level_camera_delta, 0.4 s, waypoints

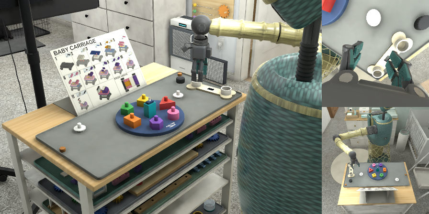R 161 756 1718, -1 100 0, 31 1 95, 72. Base. Camera 871, -1 47 88, 100 2 0

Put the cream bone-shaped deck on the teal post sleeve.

R554525550501531500500 B500500500
